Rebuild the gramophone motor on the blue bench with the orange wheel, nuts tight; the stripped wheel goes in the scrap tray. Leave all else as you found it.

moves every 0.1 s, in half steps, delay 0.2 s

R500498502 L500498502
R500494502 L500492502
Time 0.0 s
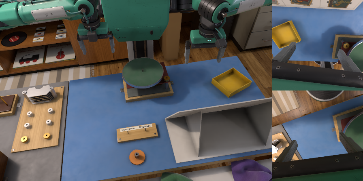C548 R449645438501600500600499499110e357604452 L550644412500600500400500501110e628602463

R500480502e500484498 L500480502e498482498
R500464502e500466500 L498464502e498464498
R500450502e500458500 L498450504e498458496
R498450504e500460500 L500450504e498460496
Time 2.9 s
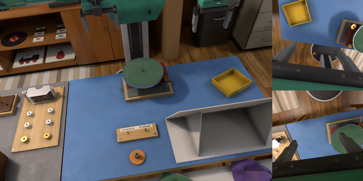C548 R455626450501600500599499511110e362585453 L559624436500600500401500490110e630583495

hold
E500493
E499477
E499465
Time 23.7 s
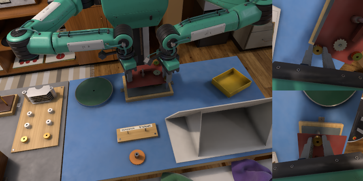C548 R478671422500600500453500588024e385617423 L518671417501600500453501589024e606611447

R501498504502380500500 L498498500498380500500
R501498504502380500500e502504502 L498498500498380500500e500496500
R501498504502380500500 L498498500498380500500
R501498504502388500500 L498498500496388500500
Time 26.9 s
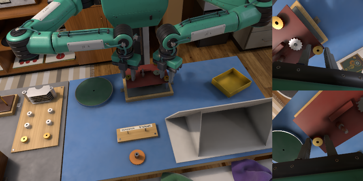C548 R478671422500600500588500453034e385616423 L517671417501600500572499431035e606614447

R500498502500454500500 L500498504500384500500
R500498502500406500500e502500498 L498498504498380500500
R500498502500384500500 L498498504498380500500
R500498502500380500500 L498498504500380500500
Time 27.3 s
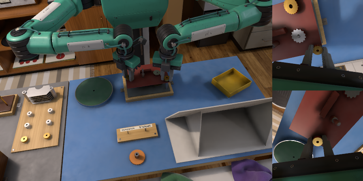C548 R478671422500600500582500442023e385617423 L518671417500600500598500481023e606613447

R500498502500380500500e502500500 L498498504500380500500e496502498
R502498502500380500500 L498498504500380500500
R502498502502380500500 L498498504498380500500e496496498
R502498502502380500500 L498498504498380502500
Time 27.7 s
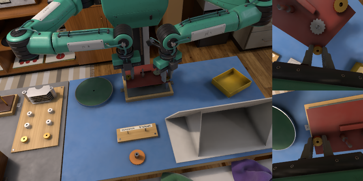C548 R478671422500600500593500537022e385616423 L518671417501600500568499573022e606613447

R502498502500380500500 L498498504498380502500e500498500
R502498502500380498500 L498498504500380502500
R502498502502380498500 L498498504500380502500e498494500
R502498502502382500500e502500498 L498498504498380500500
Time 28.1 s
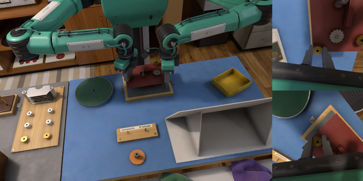C548 R478671422500600500540500592022e385616423 L518671417501600499497501600022e606612447

R502498502500382500500 L498498504498380500500
R502498502500380500500 L498498504498382500500
R502498502502380500500 L498498504498382500500
R502498502502380500500e502498500 L498498504498380502500e500500500
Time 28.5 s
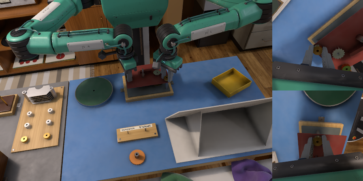C548 R478671422500600500444500583022e385617423 L518671417501600500414501550022e606611447

R502498502500380500500 L498498504500380502500
R502498502500380500500 L498498504500388502500
R502498502500380500500 L498498504500428500500e496498498
R502498502500390500500 L498498504500482500512
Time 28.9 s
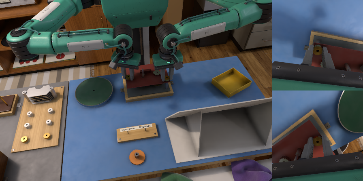C548 R478671422500600500400500507022e385617423 L518671417501600500406501465022e606611447

R500498502502432500500 L498498504500546500500
R500498502500482500512 L498498504500596500500
R500498502500544500500e500496500 L500500502500616500500e502506500
R500498502500594500500 L502500502502618500500
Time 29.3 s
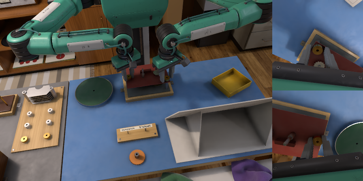C548 R478671422500600500415500447022e385617423 L517671417501600500409501459034e606610447

R500498502500616500500 L502498502502618500500e500502500
R500500502500620500500 L500498500500620500500
R500498502500620500500e502498498 L500498500500620500500
R500498502500620500500 L500500502500618498500
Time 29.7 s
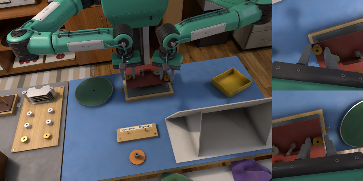C548 R478671422500600500400500501034e385617423 L518671417500600500410500545034e606611447

R500498502498620500500 L500498502500618500500e500500500
R500500502500618500500e500498500 L498498502500620500500
R500498504500618500500 L500496502500620500500
R500498502500620500500 L500498502500620500500
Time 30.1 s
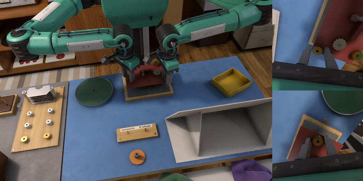C548 R478671422501600500448500585034e385617423 L518671417500600500490500599034e606612447

R502500502500620500500 L500500502500620500500
R500498502500620500500e502496496 L500498500500620500500e500502500
R500498502500620502500 L500498502500620500500
R500498502500620500500 L500498502500618500500
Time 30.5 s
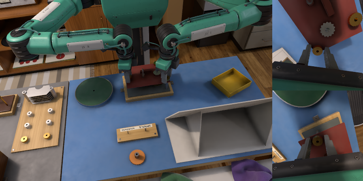C548 R478671422501600500523500597034e385617423 L517671417500600500564500577034e606613447

R500498504500618500500 L500498502500618500500e500502500
R500498502498618500500e498498500 L500500502500620500500
R500498502498620500500 L500498502500620500500
R500498502500620500500e502492500 L500496502500610500500
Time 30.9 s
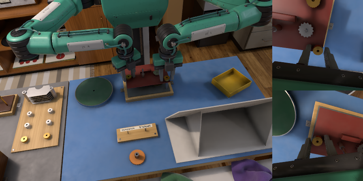C548 R478671422500600501590499543034e385617423 L518671417500600500600500499034e606613447

R500500504500620500500 L500500502500570500500
R500498502500610500500 L500500500500526500500
R500500502500570500500
L500498502
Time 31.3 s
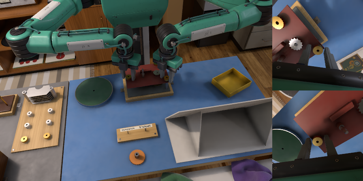C548 R478670422500600500590500456034e385615423 L517671417501600500573499431034e606613447

hold
hold
R500498502500450500466 L500498502500450500466
R500498502500400500500 L500498502498400500500
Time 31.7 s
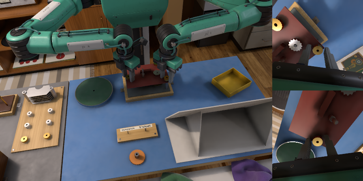C548 R478671422500600500572500431034e385616423 L518671417501600500571499430034e606613447

R500498502500382500500e500500498 L500498502498382500500e500498500
R502498502500382500500 L498498504500380500500
R502498502500382500500 L498498504500380500500
R502498502502380498500e500500500 L498498504500382500500e496500498
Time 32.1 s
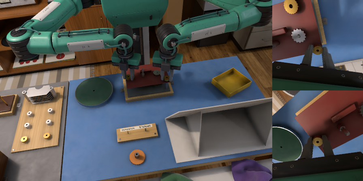C548 R478671422500600500598500482024e385616423 L518671417501600499598499481024e606613447

R502498502502380500500 L498498504498382500500
R502498502500380500500 L498498504498380500500e496498498
R502498502500380498500 L496498503500380500500
R502498502500380498500 L496498503500382502500e500496500
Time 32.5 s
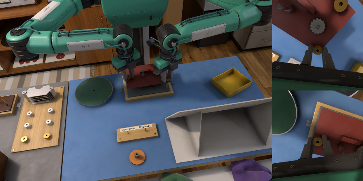C548 R478671422500600500568500574024e385616423 L518671417501600499568500573024e606613447

R502498502502380500500 L496498503498382502500
R502498502502382500500e502500498 L496498503498380500500
R502498502502382498500 L496498503498380502500
R502498502502380498500 L496498503498380502500e500496500
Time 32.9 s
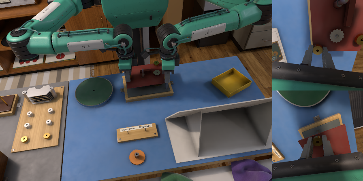C548 R478671422500600500496500600024e385617423 L518671417501600500496500600024e606612447

R502498502502380500500 L496498503498382502500
R502498502502380500500e502500498 L496498501498382500500
R501498504502380500500 L498498502498380500500
R501498504500380500500 L498498502498380502500
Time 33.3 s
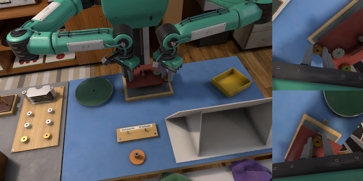C548 R478671422500600500413500550024e385617423 L518671417501600500414501550024e606611447

R501498504502380500500 L498498502498380500500e496496498
R501498504502390500500 L498498502498390500500
R500498504500430500500 L498498502498430500500
R500498504500482500510 L500498502500482500510
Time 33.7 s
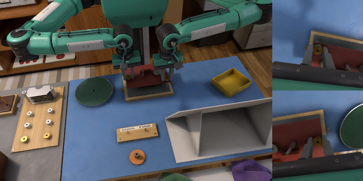C548 R478670422500600500403500474024e385617423 L518671417501600500403501474024e606611447

R500498504500546500500 L500498502500546500500
R500498502500596500500e502498500 L500498502500596500500e500502500
R500498502500616500500 L500500502500616500500
R500498502500618500500 L500498502500618500500e500500500
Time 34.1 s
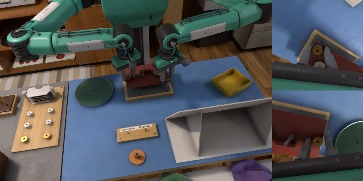C548 R478670422500600500409500459034e385618423 L518671417501600500409501460034e606611447

R500498502500618500500 L500498502500618500500
R500498502498620500500e502496498 L500498502500620500500
R500498502498620502500 L500500502500620500500
R500498502500618500500 L500498502500618498500
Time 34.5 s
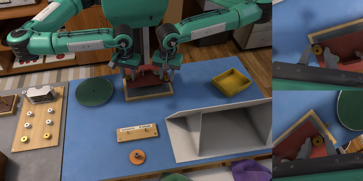C548 R478670422501600501410500544034e385618423 L518671417501600499411501545034e606611447

R502498502500618500500e500498498 L500498502500618498500e496500498
R500498502500620500500 L498498500500620500500
R500498502500620500500 L500498502502620500500
R500500502500620500500e500500500 L500498502502620500500e496504498
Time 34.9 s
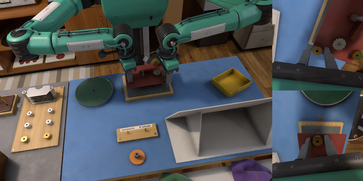C548 R478670422500600500490500599034e385616423 L517671417501600499490501600034e606612447

R500498502500620500500 L500498502500620500500
R500498504500620500500 L500498502500620500500
R500498504500618500500e502498498 L500498502500618500500e500500500
R500498502498618500500 L500498500500618500500
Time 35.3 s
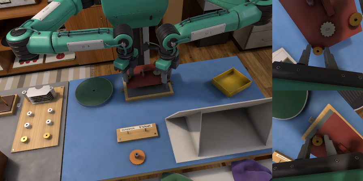C548 R478670422501600500572499570034e385617423 L517671417501600500572499569034e606613447

R500498502498620500500 L500498502500620500500
R500500502500620500500e502500500 L500500502500620500500e502504500
R500500502500620500500 L500500502500620500500
R500498502500610500500 L500498502500610500500
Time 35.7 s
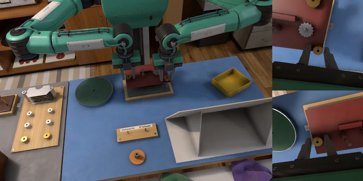C548 R478670422501600500600499499034e385616423 L517670417501600500600499499034e606613447

R500498502500570500500 L500498502500570500500
R500498502500518500466 L500498502500516500466
R500498502500454500500e504496499 L500498502500454500500e500494500
R500498502500404500500 L500498502500406500500
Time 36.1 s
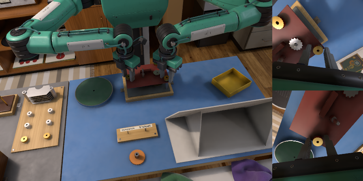C548 R478670422500600500573500432034e385616423 L517671417501600500573499431034e606614447

R500498502500384498500 L500498504500384500500
R500498502500380500500 L498498504498380500500
R502498502500380500500e504498500 L498498504498380500500e496496498
R502498502500380498500 L498498504500380500500
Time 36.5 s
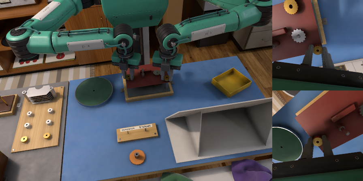C548 R478670422500600501598500482022e385616423 L518671417501600500598499481022e606613447

R502498502500382498500 L498498504500380500500
R502498502500380500500 L498498504498378502500e498496500
R502498502502380500500 L496498503498378500500
R502498502502380500500e502500498 L496498503498380500500
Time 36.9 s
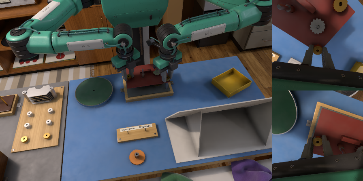C548 R478670422500600500568500573022e385616423 L518671417501600500569499573022e606612447

R504498502502380500500 L496498503498380502500
R504498502502380498500 L496498503498380502500
R504498502502380498500 L496498503498380502500e500496500
R504498502502380498500e500500500 L496498503498380502500
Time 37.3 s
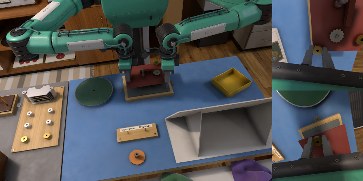C548 R478670422500600500496500600022e385616423 L518670417502600500497500600022e606612447

R503498504502380498500 L496498503498380502500
R501498504502382498500 L496498501498380502500
R501498504502380500500 L498498502498380502500
R501498504502380500500e502498496 L498498502498380500500e500494500
